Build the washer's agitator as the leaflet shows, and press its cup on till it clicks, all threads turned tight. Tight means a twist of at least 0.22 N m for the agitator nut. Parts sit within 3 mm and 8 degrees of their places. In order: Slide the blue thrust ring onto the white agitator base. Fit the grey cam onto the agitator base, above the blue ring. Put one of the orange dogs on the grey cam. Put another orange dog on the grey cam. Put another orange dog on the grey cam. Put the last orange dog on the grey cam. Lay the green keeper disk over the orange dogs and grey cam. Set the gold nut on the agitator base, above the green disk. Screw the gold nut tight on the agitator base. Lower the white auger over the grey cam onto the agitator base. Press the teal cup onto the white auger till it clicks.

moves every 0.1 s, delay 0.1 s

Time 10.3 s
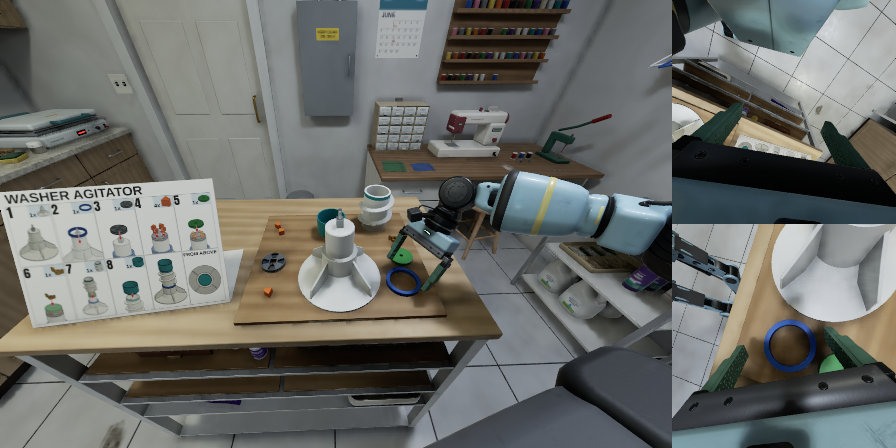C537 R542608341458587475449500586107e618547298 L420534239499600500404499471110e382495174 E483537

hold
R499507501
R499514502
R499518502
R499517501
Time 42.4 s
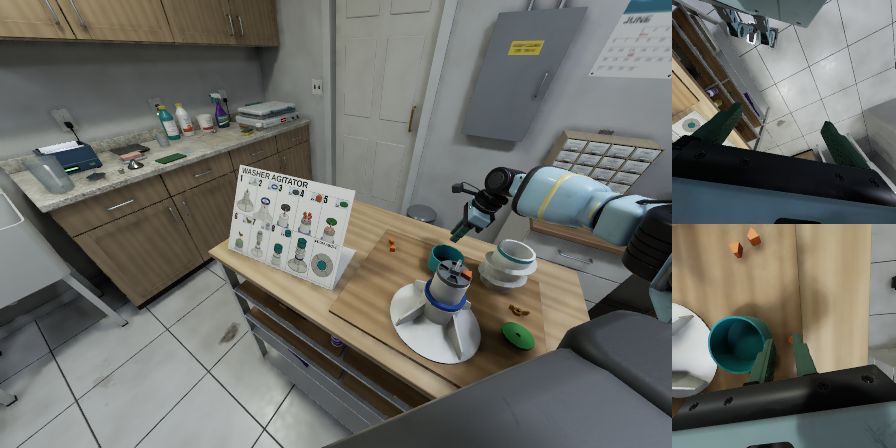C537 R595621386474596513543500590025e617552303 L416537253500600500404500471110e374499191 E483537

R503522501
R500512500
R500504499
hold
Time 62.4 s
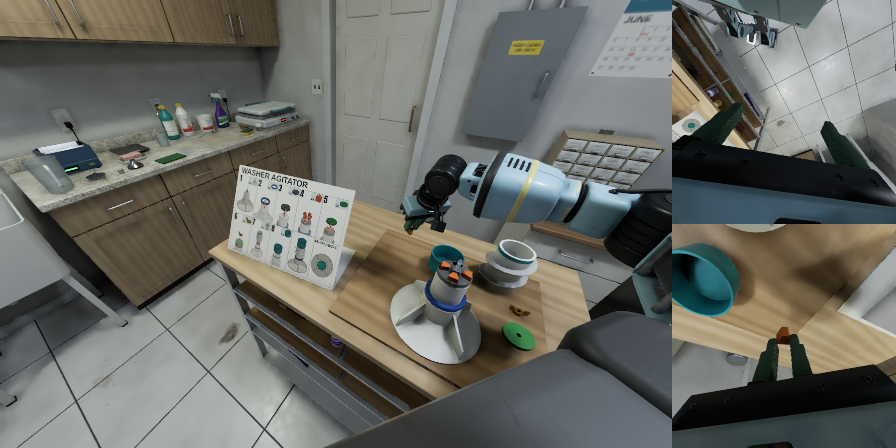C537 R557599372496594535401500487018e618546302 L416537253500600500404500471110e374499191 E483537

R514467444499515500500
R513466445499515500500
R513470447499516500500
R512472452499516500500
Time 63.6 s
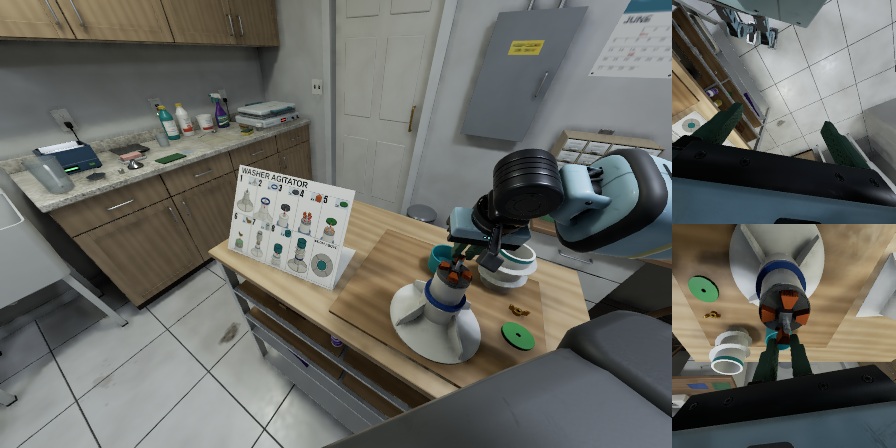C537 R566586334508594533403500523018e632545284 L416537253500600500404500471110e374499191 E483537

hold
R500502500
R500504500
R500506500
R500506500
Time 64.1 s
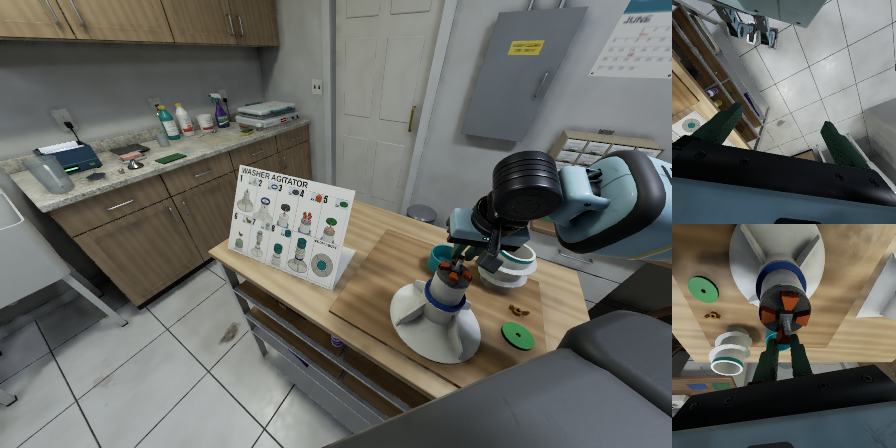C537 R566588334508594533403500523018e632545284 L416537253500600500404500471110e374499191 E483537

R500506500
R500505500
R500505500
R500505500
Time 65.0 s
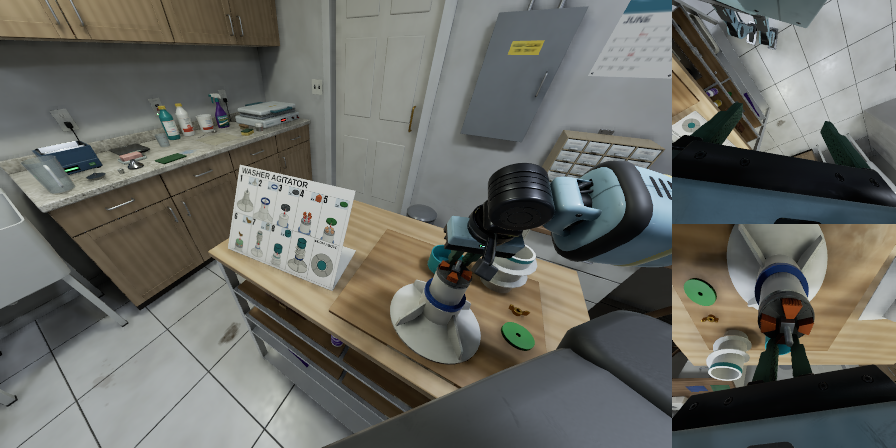C537 R566591334508594533403500523018e632546284 L416537253500600500404500471110e374499191 E483537

R500500500500500500507
hold
hold
R500498500
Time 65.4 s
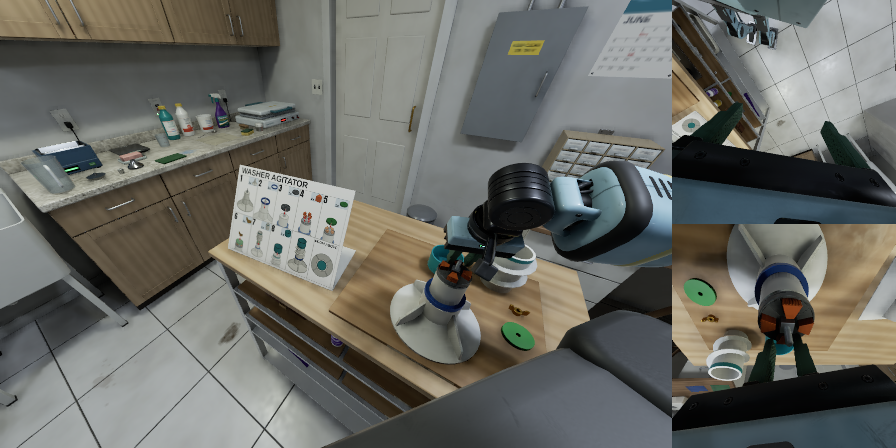C537 R566591334508594533403500523025e632546284 L416537253500600500404500471110e374499191 E483537

R500488500
R502476499
R510465496
R521466491498501500521
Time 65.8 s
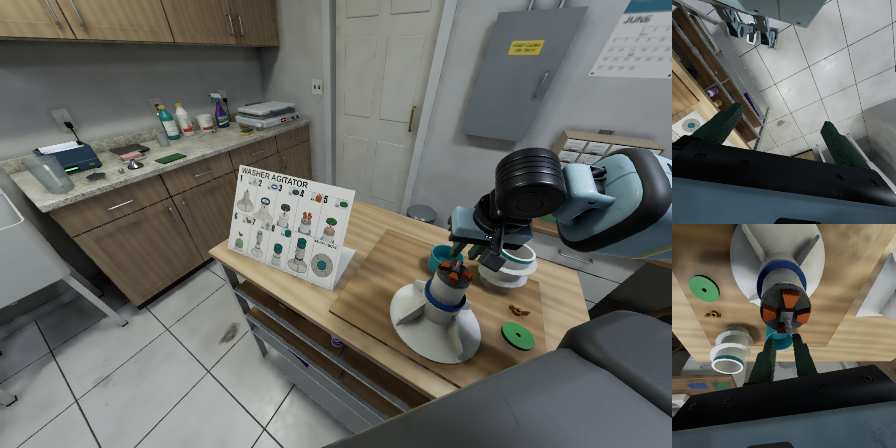C537 R568582333508594533403500523025e633545283 L416537253500600500404500471110e374499191 E483537

R535492484492503502500
R545520479487504503532
R549535477486504503500e519516452
R547538478488503503520e515516453
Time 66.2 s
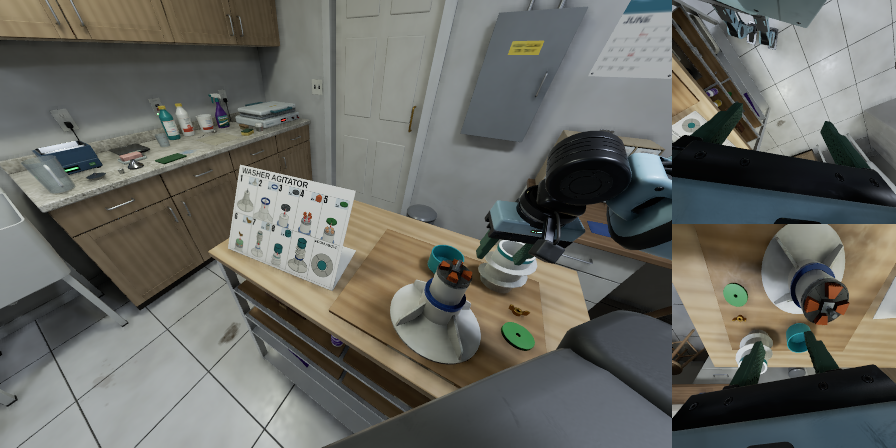C537 R588588323505599515404500528066e640548265 L416537253500600500404500471110e374498190 E483537

R543538479488503503500e510515459
R537533482489503504509e507508465
R529533485491503502500
R521529490495502501500
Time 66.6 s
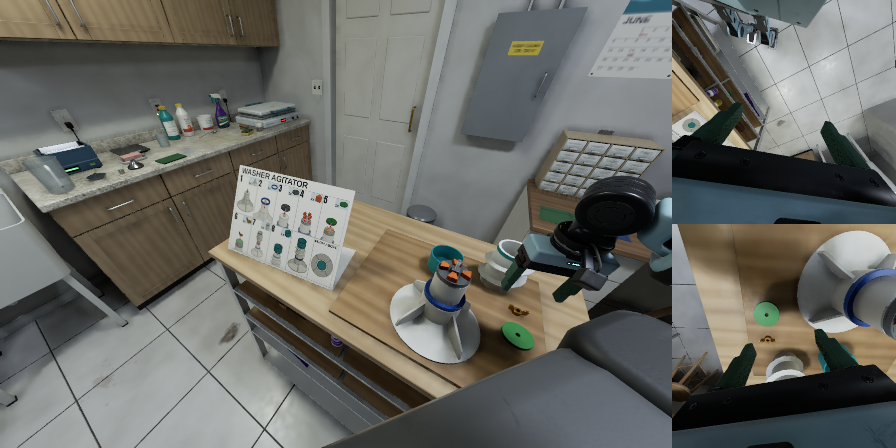C537 R602601317500600502405500532083e643553251 L416537253500600500404500471110e374499191 E483537

R516527494
R513528495499500500500
R510530496
R507531497e500503496
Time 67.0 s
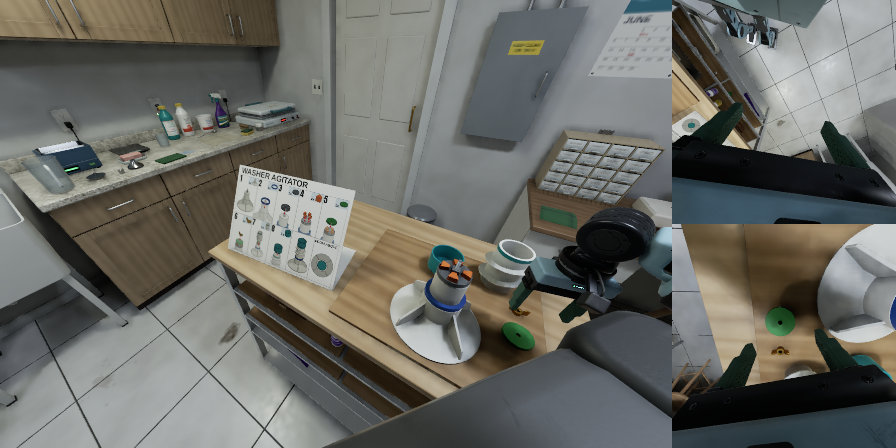C537 R608614315500600500405500532083e644552247 L416537253500600500404500471110e374499191 E483537

R503531499
R501531500
R501527500
R500521500
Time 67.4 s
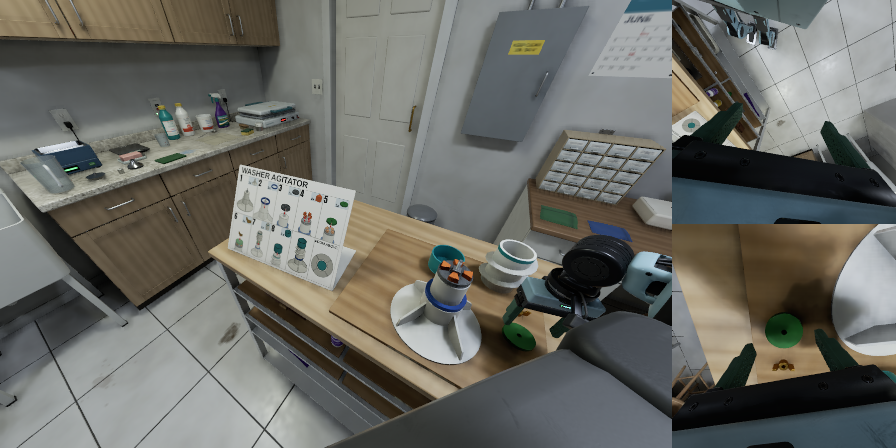C537 R609628314500600500405500532083e644552247 L416537253500600500404500471110e374499191 E483537

R500511500
hold
hold
R500501500
R500508502
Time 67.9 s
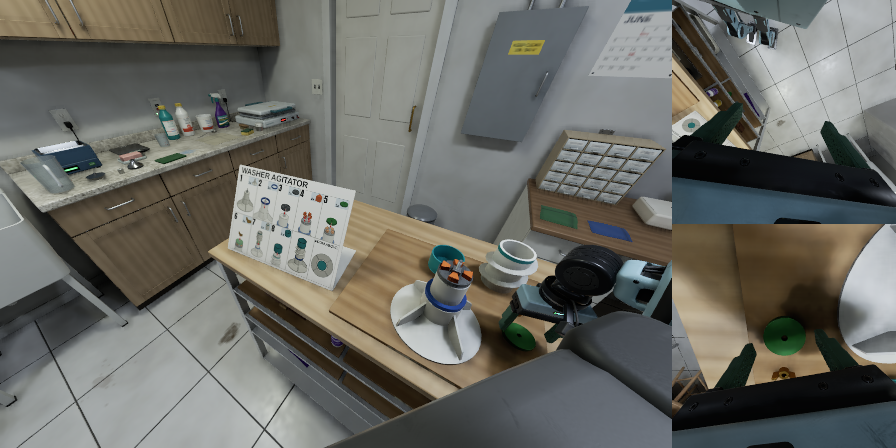C537 R609630314500600500405500532083e643552248 L416537253500600500404500471110e374499191 E483537

R501515503
R502517502
R501515501
R500509501
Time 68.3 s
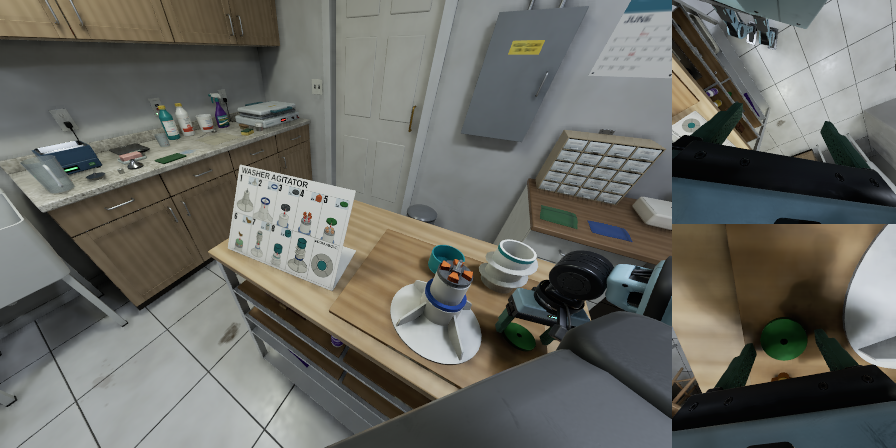C537 R609636315500600500405500532083e643552252 L416537253500600500404500471110e374499191 E483537

hold
hold
R500500499500500500478
hold
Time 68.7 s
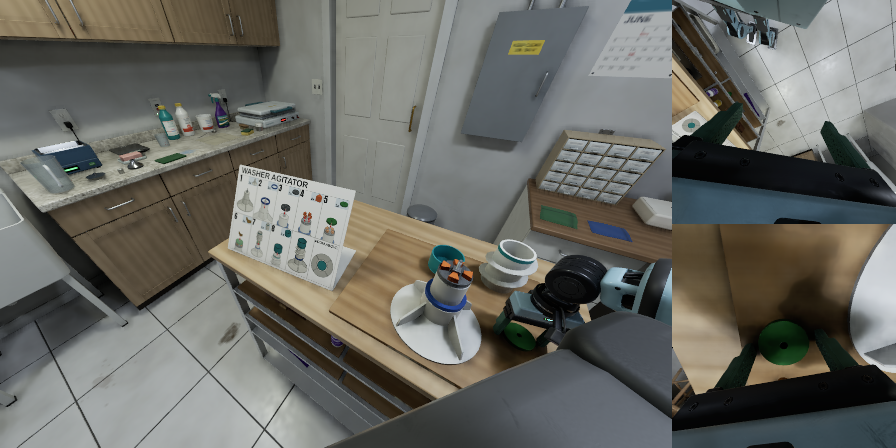C537 R609637315500600500405500532083e643552252 L416537253500600500404500471110e374499191 E483537

hold
hold
R500500500500500500495
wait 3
R500488500
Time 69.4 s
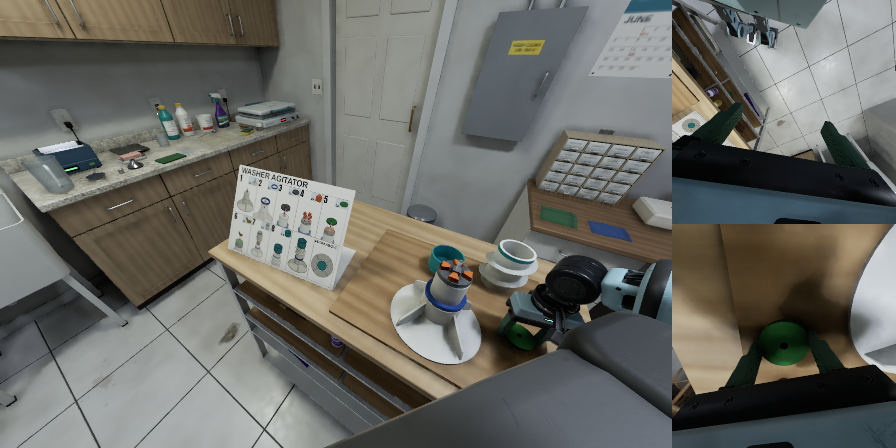C537 R609637315500600500405500532063e643552252 L416537253500600500404500471110e374499191 E483537

R500475500e501504489
R500459500
R499447500
R495441501
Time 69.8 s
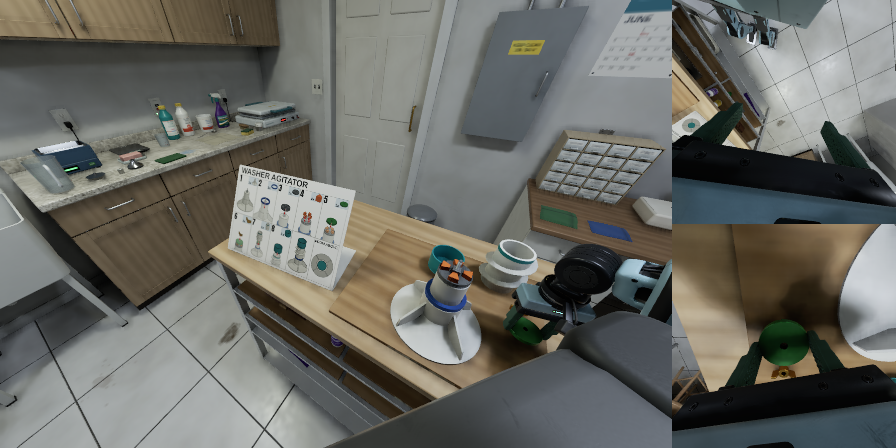C537 R609624315500600500405500532063e644553247 L416537253500600500404500471110e374499191 E483537

R490440503499501500500e500501504
R479443506499508500500e499501517
R467449509500516500500
R457457511500522500500
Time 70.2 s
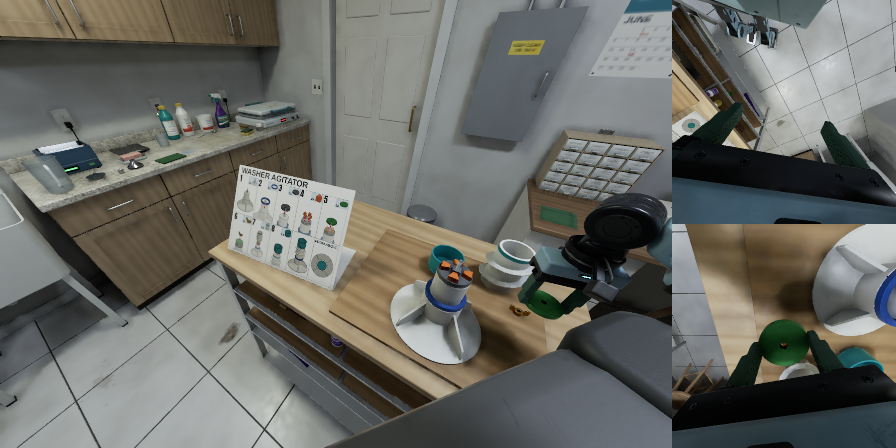C537 R603599317500600500408500540063e643552253 L416536253500600500404500471110e374499191 E483537

R450463513500526501500
R447467514500527501500
R447469514500526501500
R452472513500526501500
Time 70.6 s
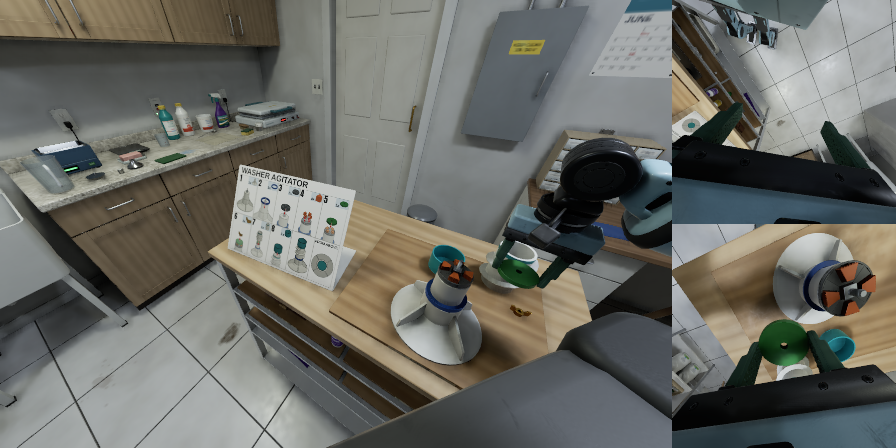C537 R579581323500600500433500574063e637546275 L416536253500600500404500471110e374499190 E483537

R458477511500525500500e478482540
R466489509500518500500
R475503506500510501500
R486515503
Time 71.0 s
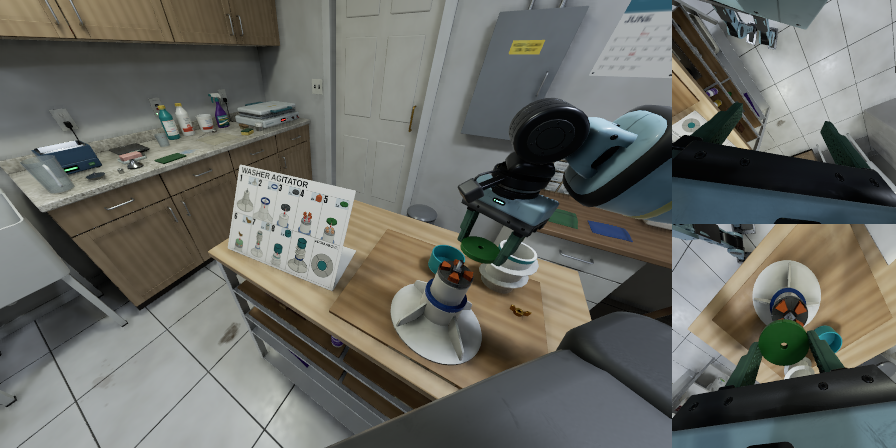C537 R564576327500600500455500589063e629540289 L416537253500600500404500471110e375499191 E483537

R496518502
R500512501500500500500
hold
hold
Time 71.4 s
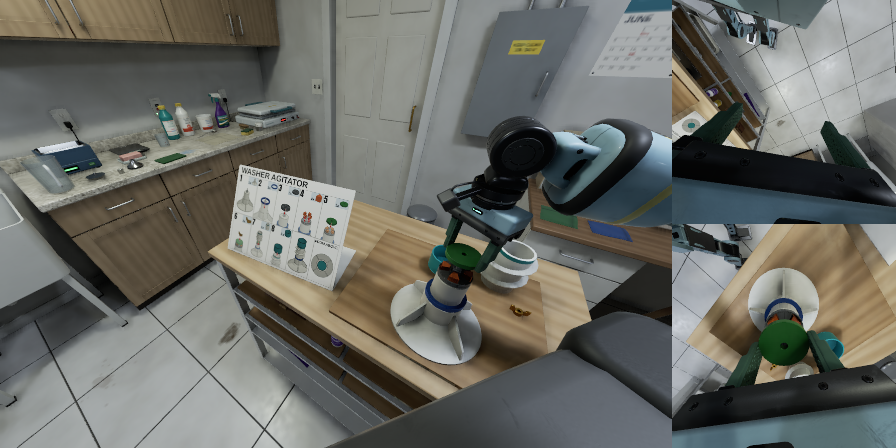C537 R562581327500600500456500590063e628542290 L416536253500600500404500471110e374499191 E483537

R500501500
R500503499
R500505499
R500505499
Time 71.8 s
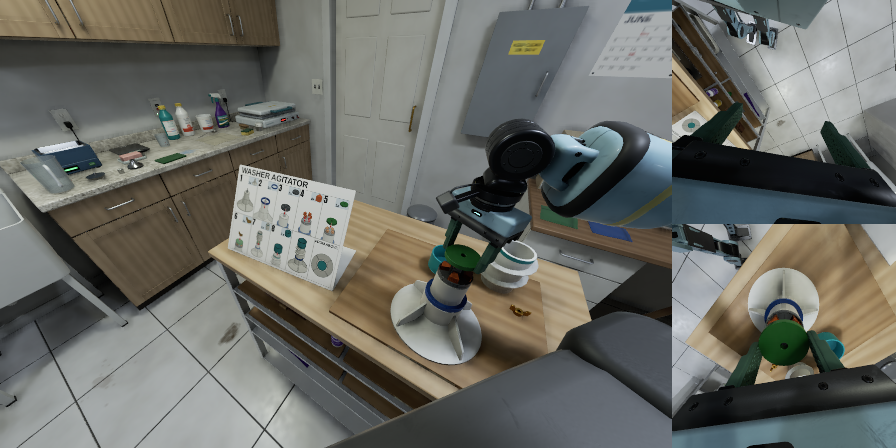C537 R562583327500600500456500590063e629542289 L416536253500600500404500471110e374499191 E483537

R500505500
R500506500
R500506500
R500505500
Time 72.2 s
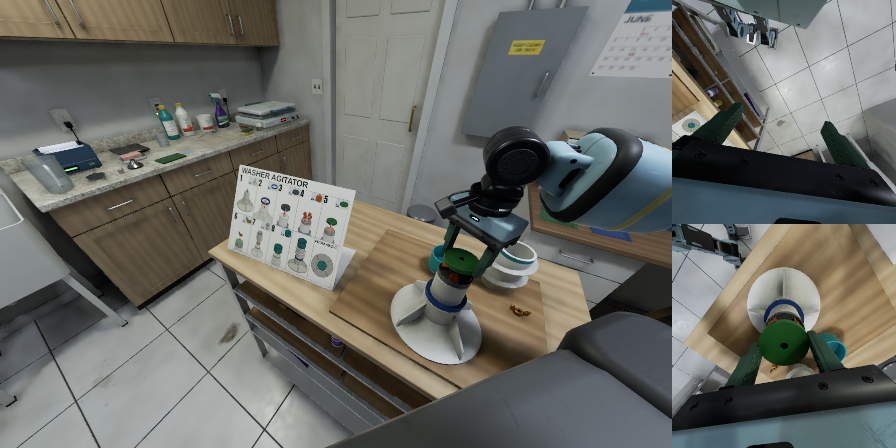C537 R562585327500600500456500590063e629543289 L416536253500600500404500471110e374499191 E483537

R500505500
R500506500
R500506500
R500506500
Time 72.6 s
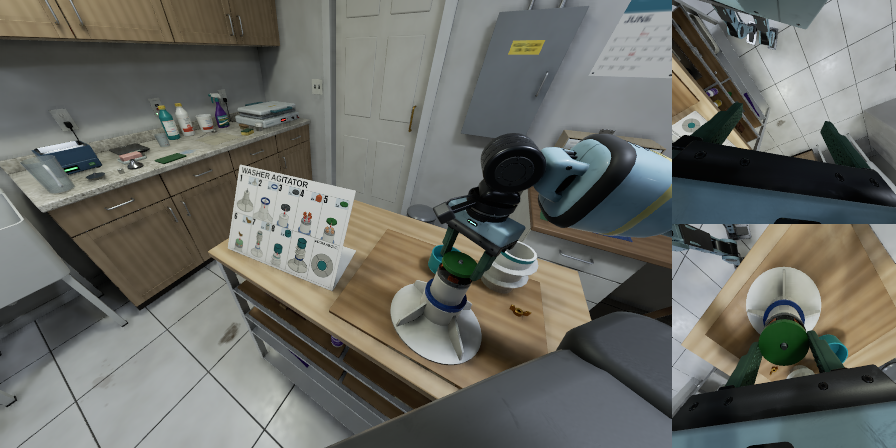C537 R562587327500600500456500590063e629543289 L416536253500600500404500471110e374499191 E483537

R500505500
R500505500
hold
hold
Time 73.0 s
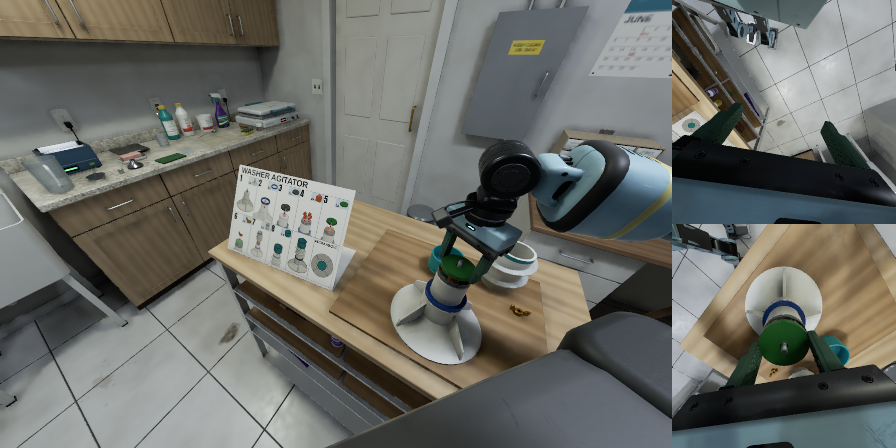C537 R562589327500600500456500590063e629544289 L416536253500600500404500471110e374499191 E483537

R500501500500500500512
hold
hold
hold
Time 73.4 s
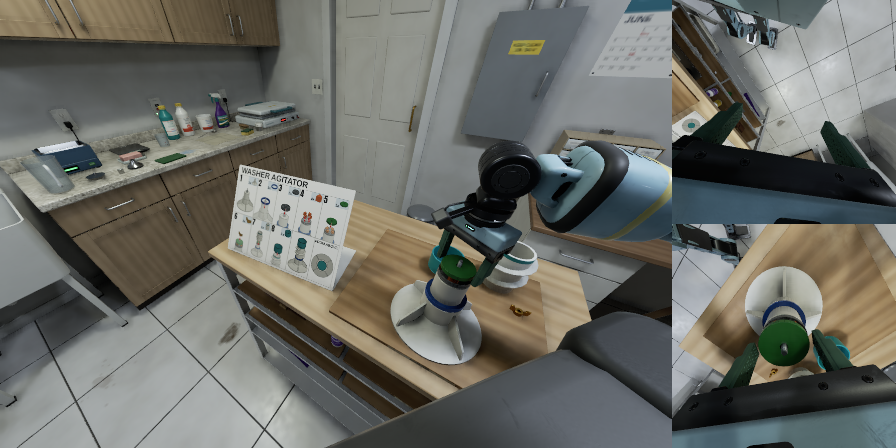C537 R562589327500600500456500590075e629544289 L416537253500600500404500471110e374499191 E483537

R500497500
R500486500
R503475500500499500500
R515469501500495500500
R524471501500488501497
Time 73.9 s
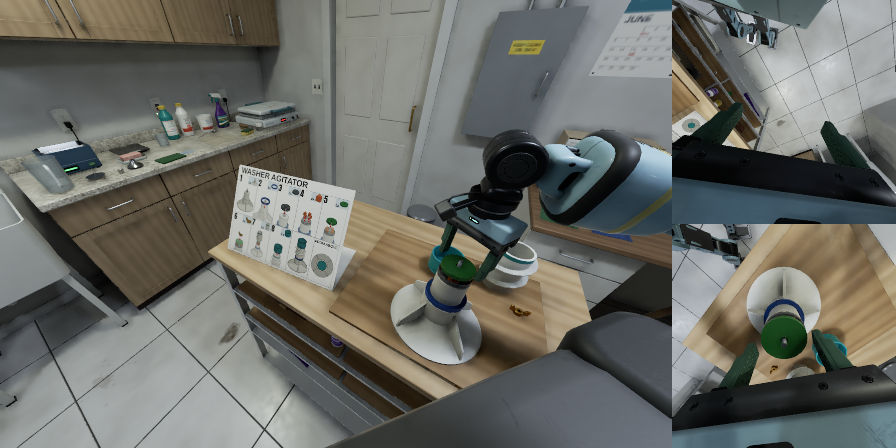C537 R564582327500600500454500589075e630542288 L416536253500600500404500471110e374499190 E483537

R521483500499472502500
R515496500498458501497
R513503500497451501500
R515505500497450501500
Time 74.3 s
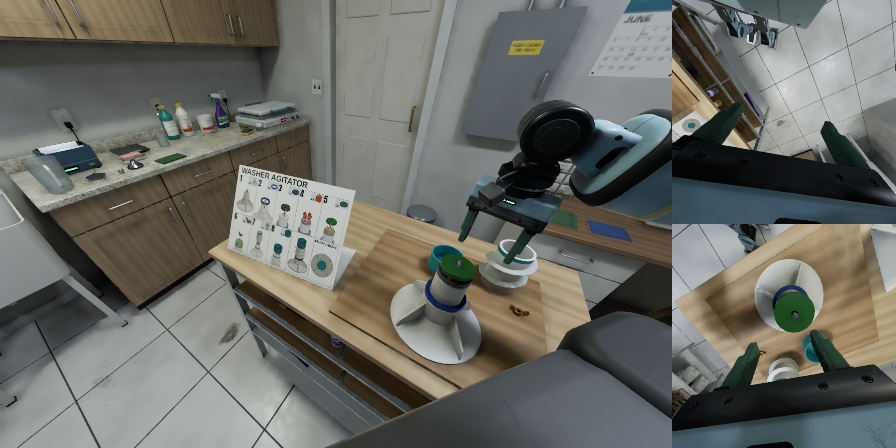C537 R572576327498600497419500559071e632543283 L416536253500600500404500471110e374499191 E483537

R520506500497450501500
R525507500496449500495
R528508500496449499500
R528509501497450498500
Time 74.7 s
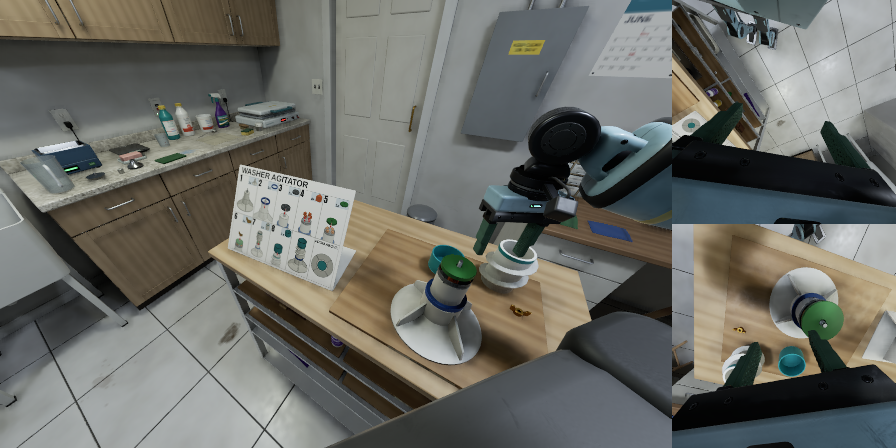C537 R583579327502600491403500477066e635545280 L416536253500600500404500471110e374499191 E483537

R527508501497450498500
R528508501497449498496
R528508502498449497500
R528508502499450496500
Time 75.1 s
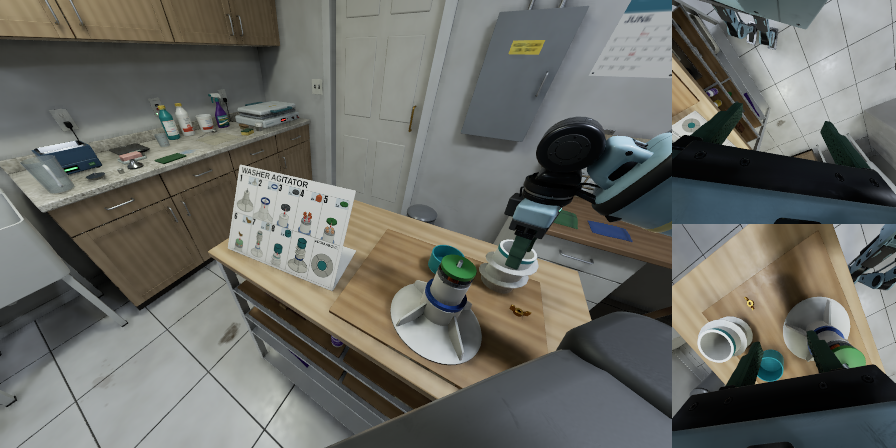C537 R595583328512599492445500417062e637547274 L416536253500600500404500471110e374499191 E483537

R527507503499450496500
R525507503499449496496
R521507503500449496500e507506479 Le499500500
R519508503501450496500
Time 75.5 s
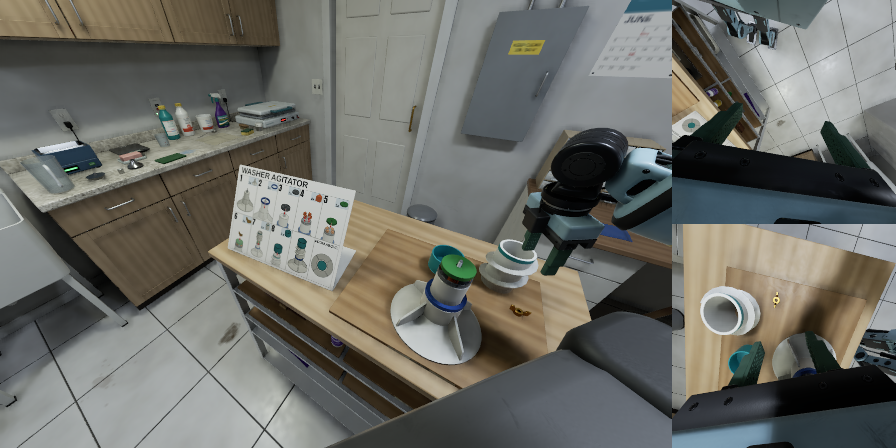C537 R605586329519598501507500400058e640548266 L416537253500600500404500471110e374499191 E483537

R517509504502448496500
R515511503501451496497
R513511503502460497500
R514514503502470498500
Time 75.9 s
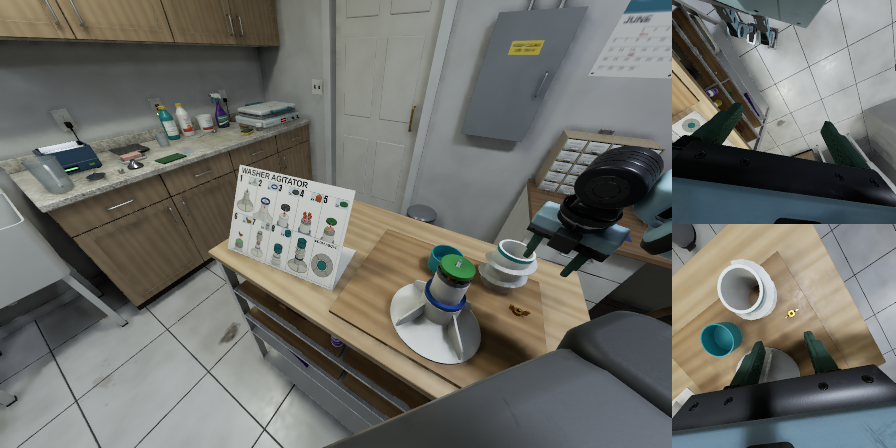C537 R612591331516597519575500434055e643551255 L416537253500600500404500471110e374499191 E483537

R515520502501484499500e502506484
R515527501
R511531501
R507534500
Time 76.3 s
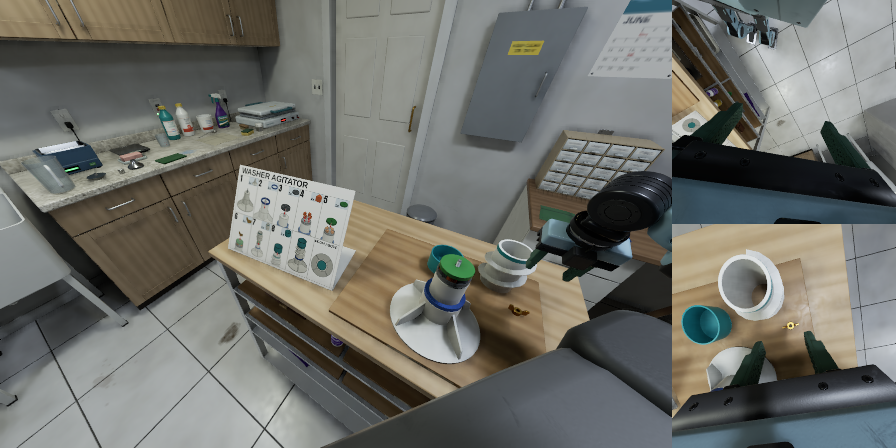C537 R617600332514597522584500446055e643552250 L416537254500600500404500471110e374499191 E483537

R503533500500500500500
R501533500
R500534500e499503504
R500533500
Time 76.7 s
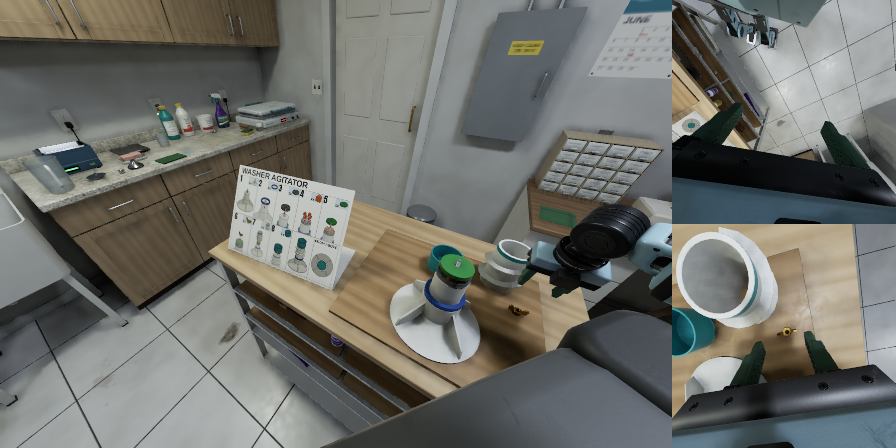C537 R619615332514597521584500445055e643552250 L416537254500600500404500471110e374499191 E483537

R500528501
R500522500
R500513499
hold
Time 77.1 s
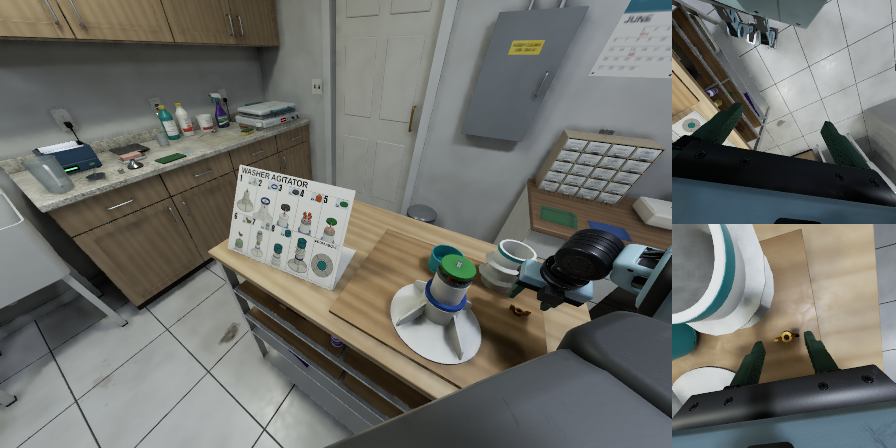C537 R619626331514597521584500445055e643552252 L416537253500600500404500471110e374499191 E483537

hold
R500501500
R501507501500499500500
R501513502500498500500
R501515502
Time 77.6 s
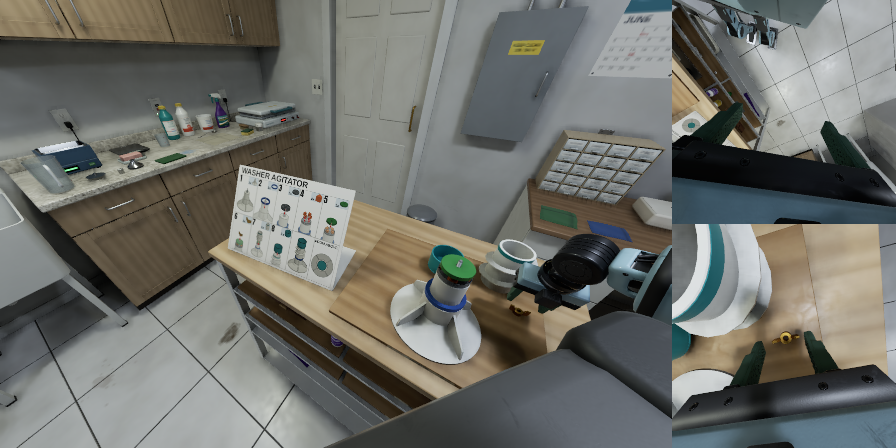C537 R619628332514597522584500446055e643552253 L416537253500600500404500471110e374499191 E483537

R501515501
R501513500
R500511499
R500507500
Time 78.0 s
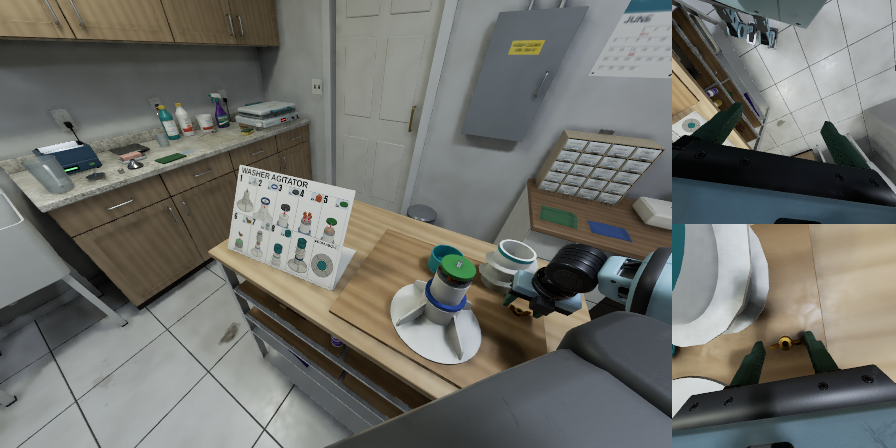C537 R619635332514597522585500447055e643552255 L416537253500600500404500471110e374499191 E483537

hold
hold
R500499500500500500480
hold
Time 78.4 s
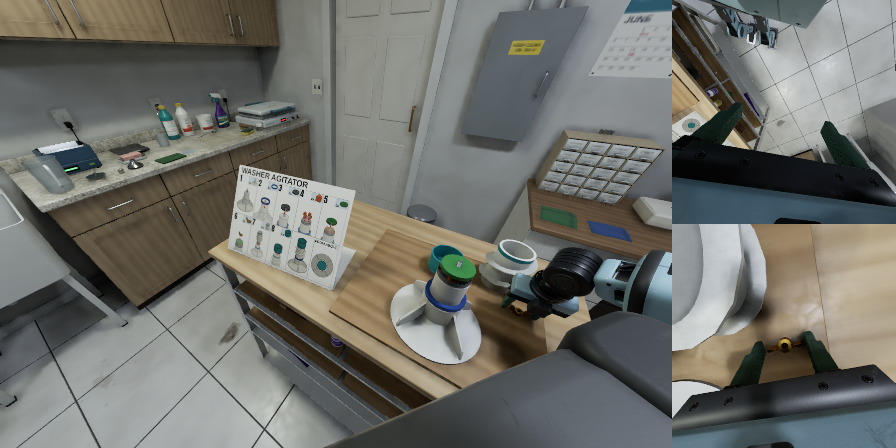C537 R619636332514597522585500447047e643552256 L416537253500600500404500471110e374499191 E483537

hold
hold
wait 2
R500488500500500500490
R500473500
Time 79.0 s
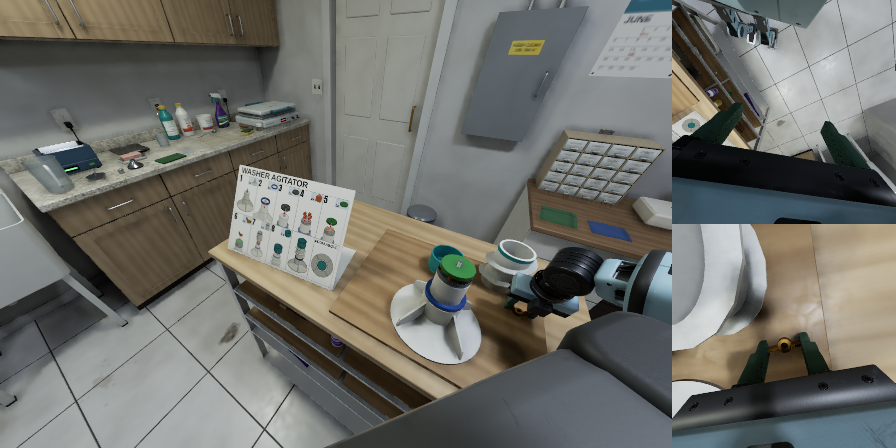C537 R619634332514597522585500447043e643551255 L416537253500600500404500471110e374499191 E483537

R500456500e502503485
R498444500e502505485
R493438499
R486438499500499500500
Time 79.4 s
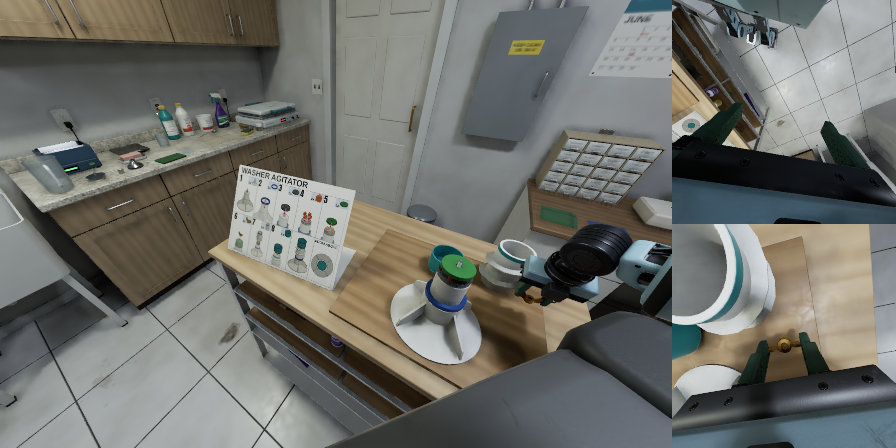C537 R618611332513597522585500447042e643552249 L416537253500600500404500471110e374499191 E483537

R472445498499496500500
R459452498499491500500
R448460498500488500500
R442467497500488500500
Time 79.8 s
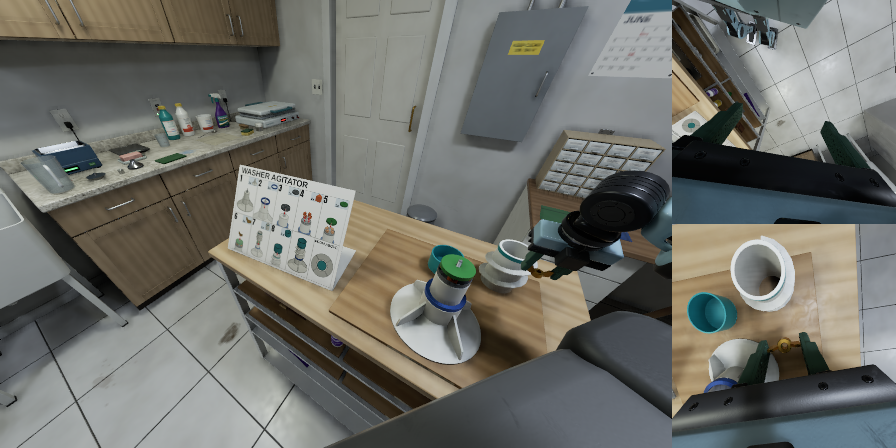C537 R602589331511597524590500457042e642550257 L416537253500600500404500471110e374499191 E483537

R440470496500488500500
R440471496499488501500
R443472497499488501500
R448476497500488500500e480483542
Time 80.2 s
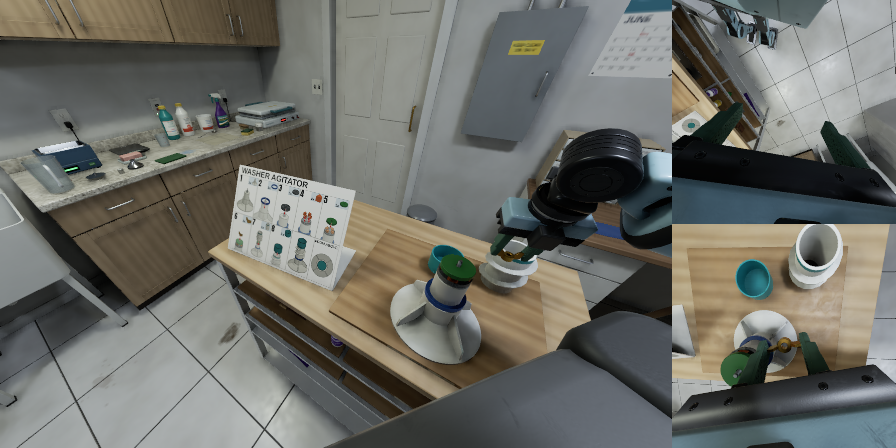C537 R577577329507597525597500474042e636545276 L416537253500600500404500471110e374499191 E483537

R457488497500491500500
R468501498500494501500
R483515499
R494519500
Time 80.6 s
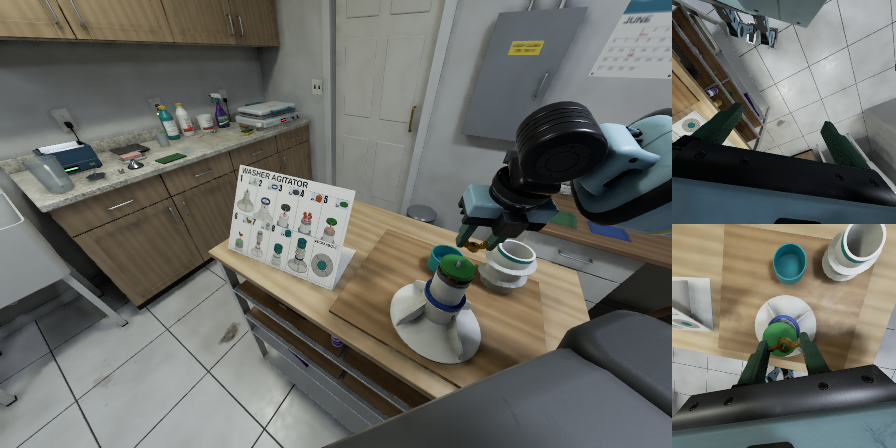C537 R563575328504597525599500484042e631542286 L416537254500600500404500471110e374499191 E483537

R499513500500500500500
hold
R500500500
hold
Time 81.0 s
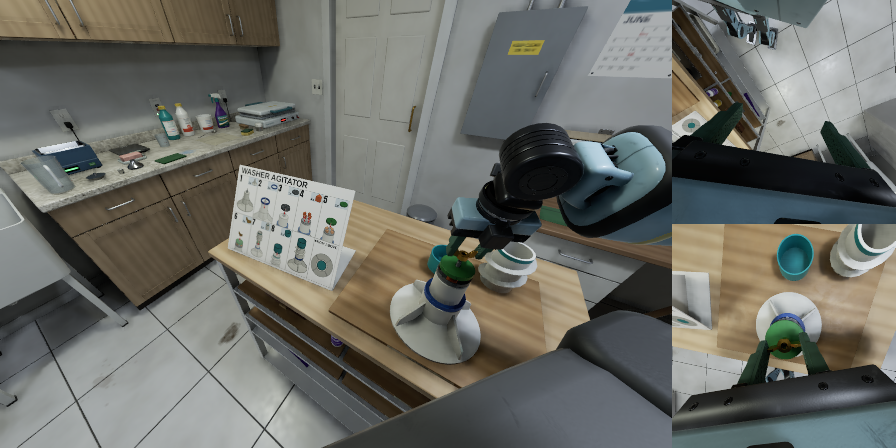C537 R563580328504597525599500484042e631543286 L416537253500600500404500471110e374499191 E483537

R500501500
R500502500
R500504500
R500505500
R499506500
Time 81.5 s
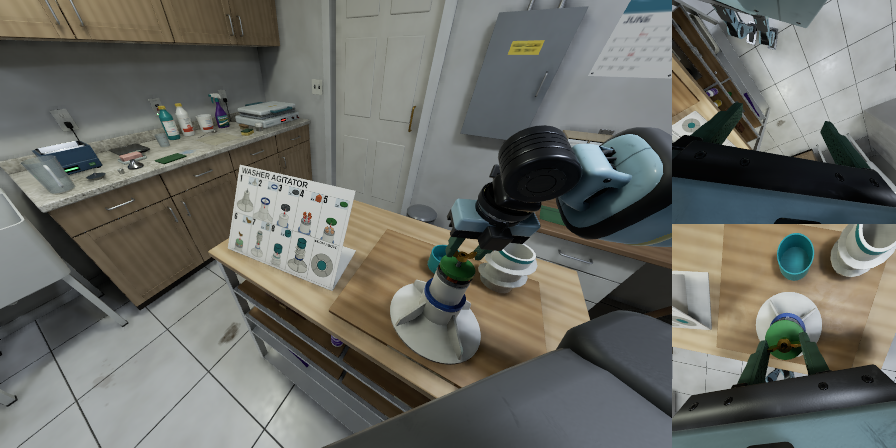C537 R562581328504597525599500484042e631543286 L416537253500600500404500471110e374499191 E483537

R499506500
R500506500
R500506500
R500505500
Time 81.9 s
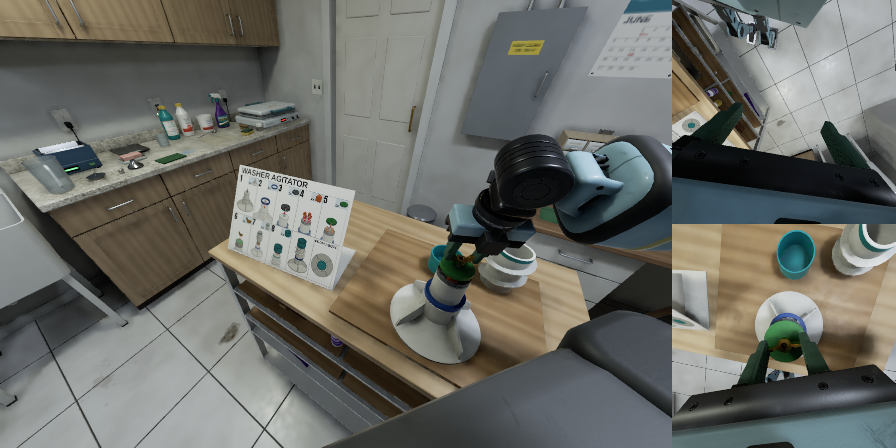C537 R562584328504597525599500484042e631544286 L416537253500600500404500471110e374499191 E483537

R500500500
hold
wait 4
R500500500500500500514
hold
